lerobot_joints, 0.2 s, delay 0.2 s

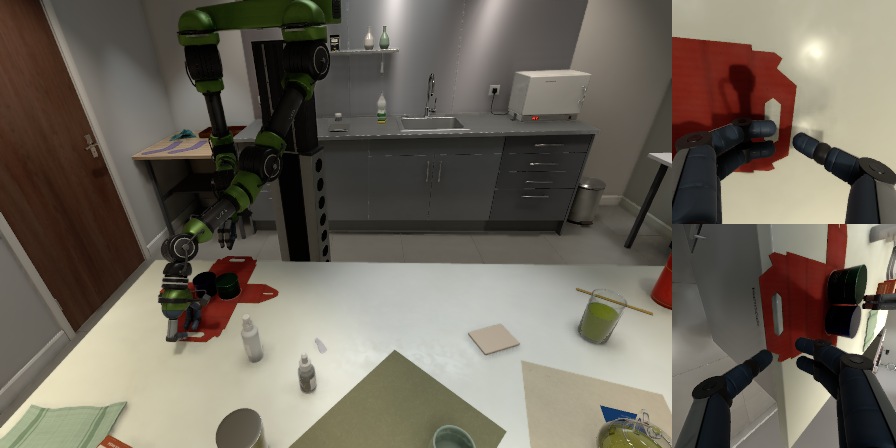R joints -41 -15 112 -1 -94 19, 388 4 946, 63 26 -73, 67 28 69, 25, tips 0 -21 145, 12 21 147, -12 21 147. L joints -7 40 35 -27 -41 -138, 744 169 921, 2 1 -100, 94 33 3, 16, tips 0 17 130, 12 -16 130, -12 -15 130. Torso joints 783. Base. Camera 1136 829 1605, -77 -39 -50, -43 90 -5
{"right_j1.pos": -41.3, "right_j2.pos": -15.4, "right_j3.pos": 112.4, "right_j4.pos": -1.3, "right_j5.pos": -93.7, "right_j6.pos": 18.5, "right_grip.pos": 20, "right_thumb_x.pos": 0.0, "right_thumb_y.pos": -21.2, "right_thumb_z.pos": 145.1, "right_index_x.pos": 11.5, "right_index_y.pos": 20.6, "right_index_z.pos": 146.6, "right_middle_x.pos": -11.5, "right_middle_y.pos": 20.6, "right_middle_z.pos": 146.6, "left_j1.pos": -7.4, "left_j2.pos": 40.4, "left_j3.pos": 35.4, "left_j4.pos": -27.2, "left_j5.pos": -40.7, "left_j6.pos": -138.1, "left_grip.pos": 12, "left_thumb_x.pos": 0.0, "left_thumb_y.pos": 17.2, "left_thumb_z.pos": 129.6, "left_index_x.pos": 11.5, "left_index_y.pos": -15.8, "left_index_z.pos": 130.4, "left_middle_x.pos": -11.5, "left_middle_y.pos": -15.3, "left_middle_z.pos": 130.3, "t1.pos": 782.9, "forward.pos": 0.0, "left.pos": 0.0, "turn_left.pos": 0.0}

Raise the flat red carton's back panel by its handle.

{"right_j1.pos": -41.3, "right_j2.pos": -15.4, "right_j3.pos": 112.4, "right_j4.pos": -1.3, "right_j5.pos": -93.7, "right_j6.pos": 18.5, "right_grip.pos": 20, "right_thumb_x.pos": 0.0, "right_thumb_y.pos": -21.0, "right_thumb_z.pos": 144.7, "right_index_x.pos": 11.5, "right_index_y.pos": 20.5, "right_index_z.pos": 146.1, "right_middle_x.pos": -11.5, "right_middle_y.pos": 20.5, "right_middle_z.pos": 146.1, "left_j1.pos": -7.3, "left_j2.pos": 44.6, "left_j3.pos": 23.7, "left_j4.pos": -31.9, "left_j5.pos": -34.1, "left_j6.pos": -132.1, "left_grip.pos": 13, "left_thumb_x.pos": 0.0, "left_thumb_y.pos": 17.6, "left_thumb_z.pos": 129.9, "left_index_x.pos": 11.5, "left_index_y.pos": -15.6, "left_index_z.pos": 130.7, "left_middle_x.pos": -11.5, "left_middle_y.pos": -15.6, "left_middle_z.pos": 130.5, "t1.pos": 782.9, "forward.pos": 0.0, "left.pos": 0.0, "turn_left.pos": 0.0}
